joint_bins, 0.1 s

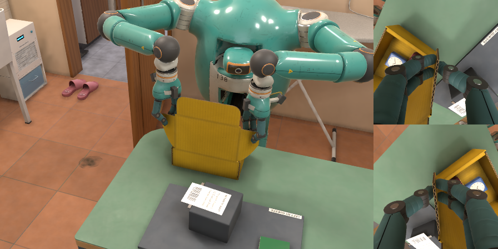R joints 96 53 -68 95 96 -95 -82, 489 -137 160, 1 -1 -100, -82 58 -2, 0, tips 0 -7 145, 12 7 146, -12 8 147. L joints 95 52 -65 94 95 -97 -82, 489 127 162, 1 0 -100, 82 57 1, 0, tips 0 8 145, 12 -6 146, -12 -8 146. Torso joints 473. Base. Camera 1378 205 844, -77 -24 -59, -31 95 1

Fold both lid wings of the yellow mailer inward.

129 127 128 130 128 128 151 0 128 128 128 128 128 128 128 128 128 128 127 128 130 128 128 151 0 128 128 128 128 128 128 128 128 128 128 128 128 128
